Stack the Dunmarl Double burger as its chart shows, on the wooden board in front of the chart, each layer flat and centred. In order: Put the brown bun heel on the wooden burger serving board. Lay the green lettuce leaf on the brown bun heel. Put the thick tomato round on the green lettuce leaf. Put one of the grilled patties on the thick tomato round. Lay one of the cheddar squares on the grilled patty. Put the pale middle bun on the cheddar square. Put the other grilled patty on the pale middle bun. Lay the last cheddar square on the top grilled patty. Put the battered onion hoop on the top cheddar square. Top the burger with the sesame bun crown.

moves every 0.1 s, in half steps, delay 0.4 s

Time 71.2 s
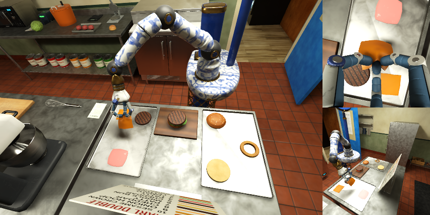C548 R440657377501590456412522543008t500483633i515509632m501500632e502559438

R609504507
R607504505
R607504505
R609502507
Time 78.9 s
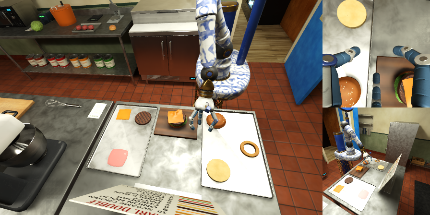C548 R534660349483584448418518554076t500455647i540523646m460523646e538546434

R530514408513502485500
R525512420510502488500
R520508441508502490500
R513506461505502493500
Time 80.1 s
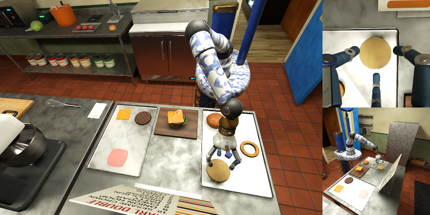C548 R546667313492591460424520562076t500454647i540523646m460523646e529569405

hold
R501516507509498498500
R504534513516498497500
R505548512517500495500
R507550510516500497500
R503544506511500498500
R499536501507500499500
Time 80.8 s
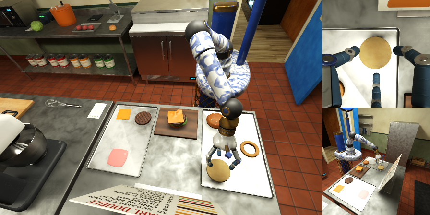C548 R546669314493593464424519562076t500454647i540523646m460523646e528572403

R500526500
R500514497503500500500
R500506500
R500502500
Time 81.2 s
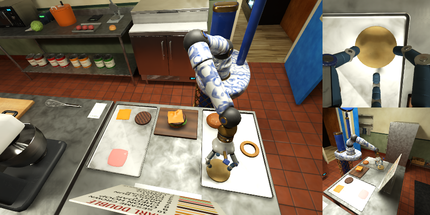C548 R547679316495596473424514564076t500454647i540523646m460523646e527579399

Rm499500501
hold
hold
R500504500
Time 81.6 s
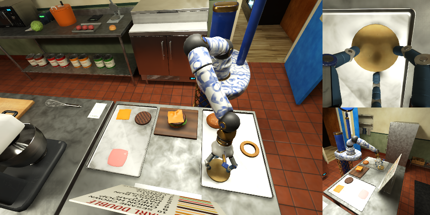C548 R547682316495597475424513564076t500454647i540523646m461523646e527580398

R500506500
Rm498500501
hold
Rm497501501
hold
Rm496501501
R499500496
R499496493
R498496489m496501501
R498496486
R497498479m501500500
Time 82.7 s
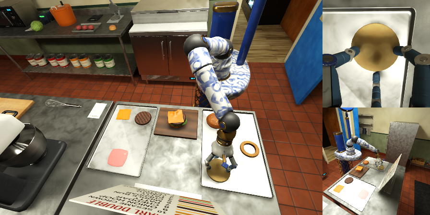C548 R547682316495597476424512564075t500454647i540523646m462522646e527580398

R496500474
R495500477m502500499
R497500484
R498502491500500500500
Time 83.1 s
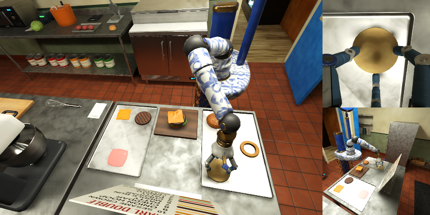C548 R547681313495597475424513564078t500454647i540523646m457523647e527582396

R499506493503500500500m501500500
R499506493
R500502494499500499500
R497498497486500502500m500499500
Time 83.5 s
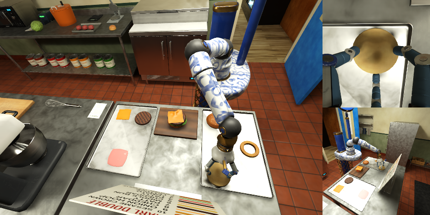C548 R546681309495597475424513564077t500454647i540523646m459523647e528584394

R499494501474500507500
R500492506469500507500
R500492506470500506500
R500492506470500506500
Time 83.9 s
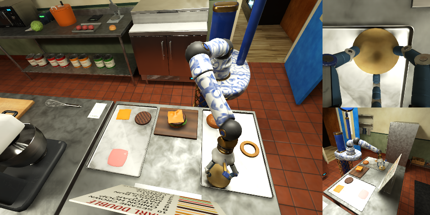C548 R546682308495597475424513564076t500454647i540523646m460524646e528584394

R501492507473500506500m500500501e522462512
R502494509473500506500e504480513
R498496510473500506500
R500494508473500506500
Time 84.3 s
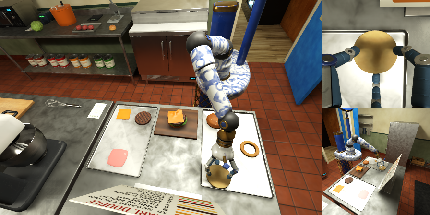C548 R545679308491589455424523560076t500454647i540523646m460523646e532574399

R500492506471500504500m499501500
R500486503470500506500
R500482503470502506500
R500478503471502504500
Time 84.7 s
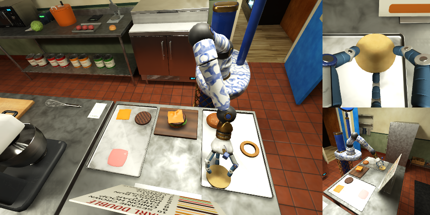C548 R546678310488578439422531555075t500454647i540523646m461522647e528573402

R499478501474500504500
R497478500477500505500
R497478497480500505500
R499478496483500505500m501500500
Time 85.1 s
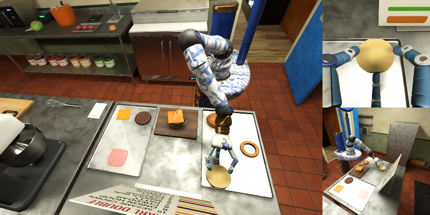C548 R546675311485564424421539548077t500454647i540523646m460523647e519580406

R497480494484500503500
R498488491489500502500m501500499
R496496490493500501500t500503499i498499500m503499499
R498500486t500508493i493496494m507496493
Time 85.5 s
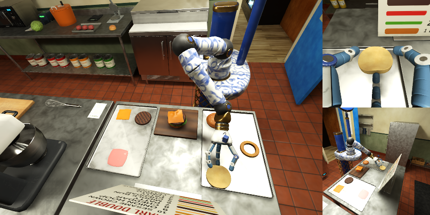C548 R546669310484550415420543541077t500454647i540523646m460523647e515584408

R497502484t500511489i490494489m511493487
R495502480t500512488i489494488m510494488
R495500480t500508495i498499500m501499500
R497496484t500501501i497499501m501499502
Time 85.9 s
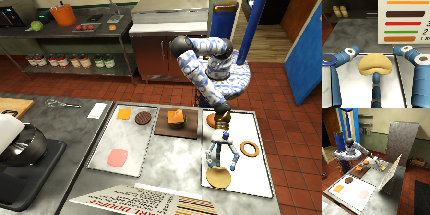C548 R546667308483544412419545538074t500456646i540523646m462523646e514586408

R498492489t500496503i497498497m502499498
R498488486t500498498i498499494m502499494
R498490486t500503495i499499495m501499495
R499506490504500499500t500502497i502501500m499501500
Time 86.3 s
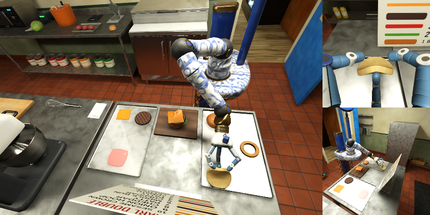C548 R545667304483544412419545538050t500469635i530517638m471517637e514587406

R500522494511500498500t500504497i497498498m503498498
R501532499519500497500t500502499i499499499m501499500
R501536504521500497500t500500501i496498498m503498498
R502538509520500495500t500499501i500500501m500500501
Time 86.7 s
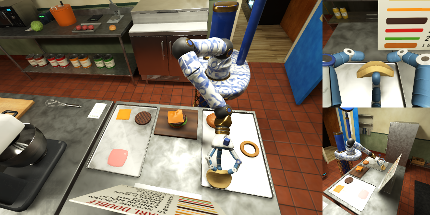C548 R544666301483544412419545538047t500468634i527516633m473515632e516586405

R502536511519500497500i498499500m501499500
R501524507511500498500t500502499i497498499m503499500
R500508503t500499500i499500500m500500501
Rt500501500i502501501m497502502
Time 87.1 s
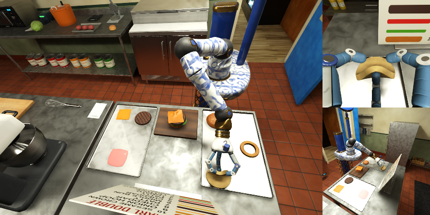C548 R544673302484556418420541544043t500469633i525514632m475514631e519584403

hold
Rm496503502
Rm497502501
hold
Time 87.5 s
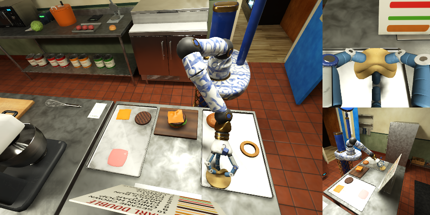C548 R545677303485561422421540546040t500469633i523513632m477513631e520584402

hold
R500506497514500498500
R499508496529500496500
R500508494534500493500e570446476
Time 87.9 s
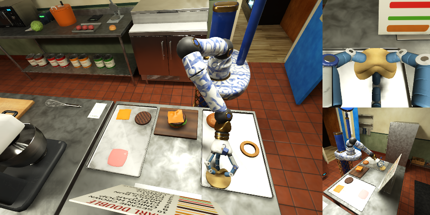C548 R545677303485561422421540546044t500470633i526515633m474515633e520584402

R500506494536500492500e581450473
R500502492533500492500e572466472
R502500490529502493500m500499500
R503502494520500495500m501499500e513506488
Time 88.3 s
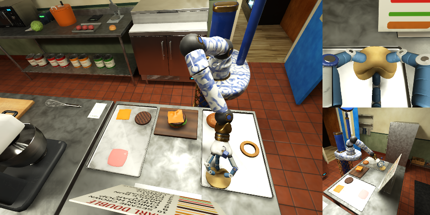C548 R544679303486571431421534551045t500470633i526515633m473516633e529576399

hold
R501502501504500499500
hold
hold
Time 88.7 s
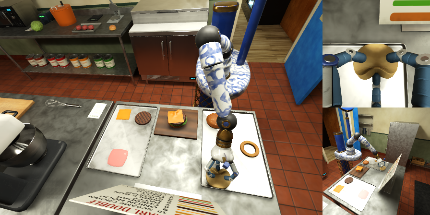C548 R544680302490585449423526559045t500470633i526515633m473516633e538573394

R499502496514500498500m501500500
R499504493529500496500
R497508494537500493500
R500508494539500492500
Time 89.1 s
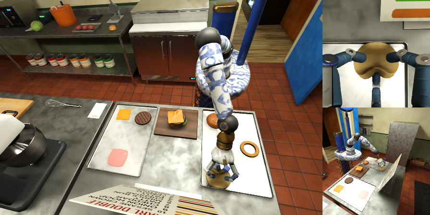C548 R544680302491587451423525559044t500470633i526515633m474515633e538574394

R502508496536500492500
R501508499531498493500
R501506504519498497500m500499500
R501504510t500504500i497499500m503498500
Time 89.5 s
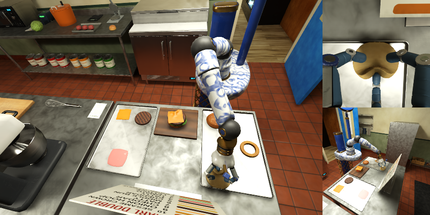C548 R544681301494595470424515564044t500470633i526515633m474515633e533585390

R502502511t500506500i495498500m505497500
R502502511
R502502511t500504500i495497500m505497500
R501500510t500503500i495497500m505497500
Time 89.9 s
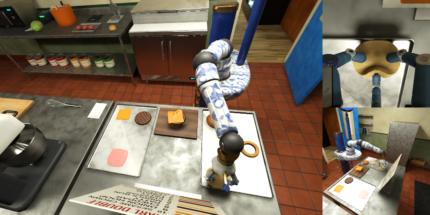C548 R545683302498599488424506565044t500470633i526515633m474515633e535592386

R500500506t500503500
Rt500503500i495497500m505497500
Rt500504500i495497500m505497500
R501498501i495497500m505497500
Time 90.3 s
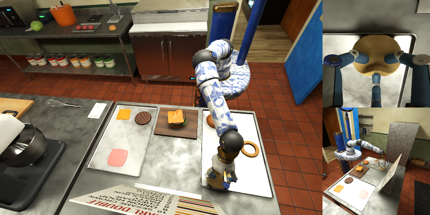C548 R545683305497599488424506565031t500477633i520512633m479512633e534590387

R500490500489500502500t500504500i495497500m505497500
R500482500477502505500t500504499i495497499m505497499
R499472501469502507500t500505499i495497499m505497499
R500464500466500507500t500505499i495497499m505497499
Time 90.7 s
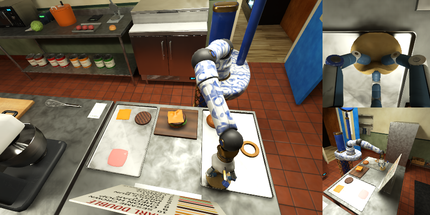C548 R545683305497599488424506565020t500481633i515509633m484509633e534590387

R499458499466500507500t500505500i495497500m505497500
R499456499467500506500t500505500i495497500m505497500
R500462497474500504500t500505500i494497499m502499499
R500470494481500503500t500506499i493497498
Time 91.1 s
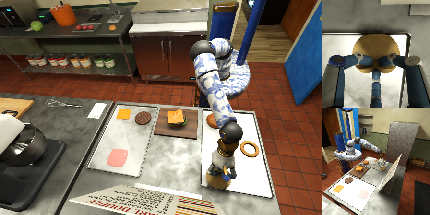C548 R545678304494595471424515564011t500485633i511506633m489506633e533578394

R499482496489500502500t500506499i493497498
Rt500502498i497499497m504498497
Rt500504497i494497495m507496496
Ri494496495m508496496
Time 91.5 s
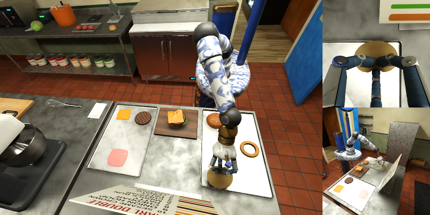C548 R545670303490587451423525559005t500489634i508504635m489506635e538568399

hold
hold
R503500500
hold
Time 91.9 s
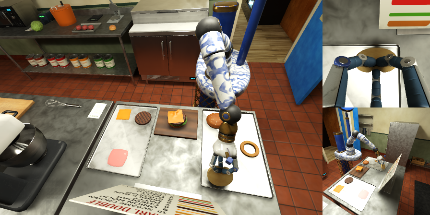C548 R545668303490585448423527558004t500491634i507504635m489506634e539566400

hold
hold
hold
hold
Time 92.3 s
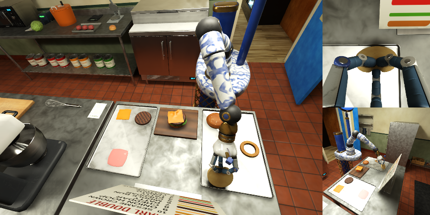C548 R545668303490585448423527558003t500491634i507504635m490506634e539566400

hold
hold
hold
R500486503500498500500
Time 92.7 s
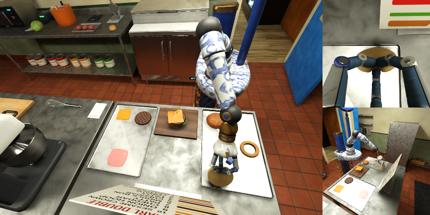C548 R545668303490585448423527558003t500491634i507504635m490506634e539566400

R500474506497498500500m506497496
R497460511497498500500
R496452517497496500500
R489448532496496501500
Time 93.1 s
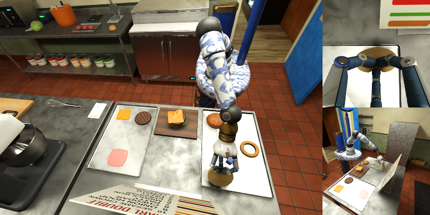C548 R545668303490585448423527558003t500491634i507504635m490506634e539566400

R478448547496496501500
R466456563494496500500
R455468573494494500500
R451474580493494501500
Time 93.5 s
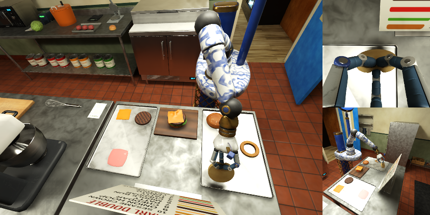C548 R544659306491584446422528556003t500491634i507504635m490506634e538559408

R449478581493494501500
R449482581494494500500
R448488582494494500500
R449494584494494500500
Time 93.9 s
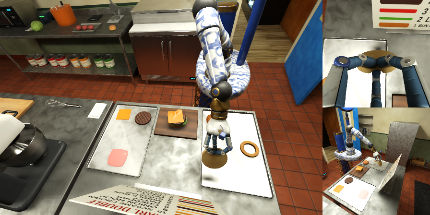C548 R537650320492581442420530552003t500491634i507504635m490506634e537550424

R451500585494494500500
R449506584494494500500
R449508584494494500500
R451508585493494501500
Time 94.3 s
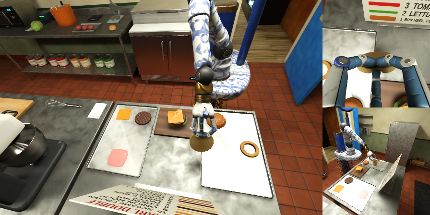C548 R526646337494578437418532547003t500491634i507504635m490506634e532547443

R451508585493496501500e459558621
R457508577494496500500e465568616
R463508566497496500500
R469506552497496500500
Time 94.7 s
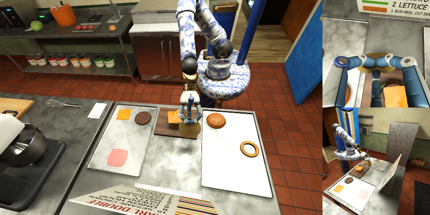C548 R516647355497575434416534542003t500491634i507504635m490506634e522555467

R475504541497496500500
R481504533497498500500
R488504522
R495502510
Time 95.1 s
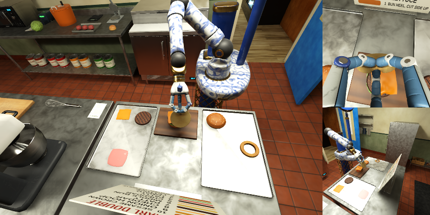C548 R507649371499572431414535538003t500491634i507504635m490506634e517569489

hold
hold
R500500500
hold
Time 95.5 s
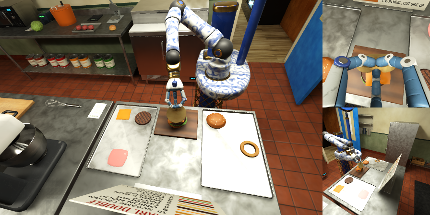C548 R504649377500571429414536536003t500491634i507504635m490506634e516576496

hold
R504508499
R507516499
R506520500
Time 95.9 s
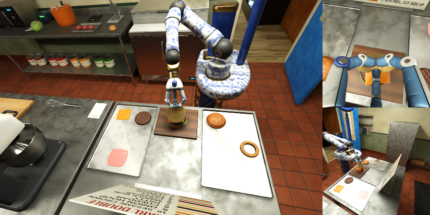C548 R504650377500571429414536536003t500491634i507504635m490506634e516576496

R501520504
R501520513499500501500
R499520520496500501500
R499524525494500500500
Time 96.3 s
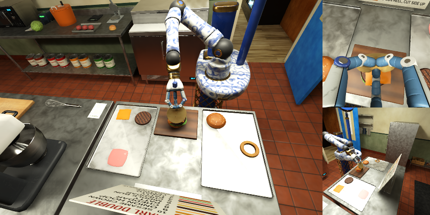C548 R505652377500571429414536536003t500491634i507504635m490506634e516575495

R500526527492500500500
R500530527492500500500
R500530524492500500500
R499530520492500500500
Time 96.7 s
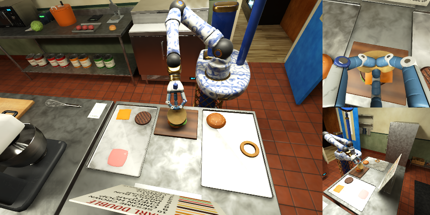C548 R505656380499569428413536535003t500491634i507504635m490505634e517577498

R499530517490500501500
R499528514490500501500
R500524508492500500500i494497496
R498514504t500501498i497498497m503498497
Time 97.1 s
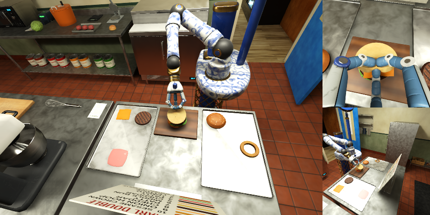C548 R505662385500564423414538533003t500491634i507504635m490505634e517585505

R499504501t500497499i502501498m500500498
Rt500495499i505504498m497502499
Rt500495499i506504498
Rt500496500i505504499m497502499
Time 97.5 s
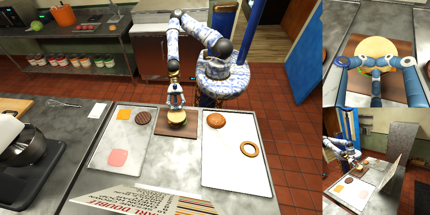C548 R505668387500559419414541530003t500491634i507504635m490505634e517592509

Rt500499500i503502500m499501500
Ri501500501
Rt500497500i502501500m497502500
R501496504503500500500t500495500i504502500m496502500
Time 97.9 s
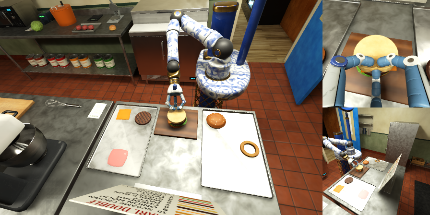C548 R505668388500559419414541530012t500486632i512507632m488507633e517592509

R501494507508500500500t500497500i502501500m498501500
R500496508510500499500t500494500i506503500m495503500
R501502507510500499500t500498500i502501500m498501500
R500504508511500501500t500493500i506504500m493504500
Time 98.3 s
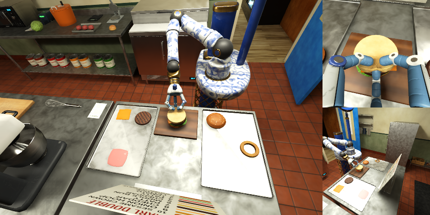C548 R505668388500559419414540530017t500484632i514508632m486508633e517591509

R500504508514500501500t500499500i501501500m498501500
R501504510516500499500t500494500i506504500m494503500
R501502510516500499500t500492501i507504500m493504500
R501500507511500501500t500492500
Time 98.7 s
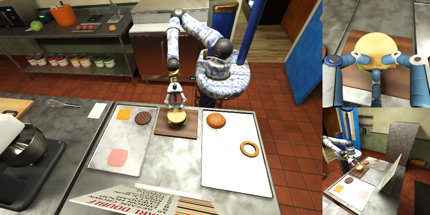C548 R505668390500565424414538533027t500478633i519510632m482510633e518587507

hold
hold
hold
R499494501503500500500t500498502i503502503m497502503
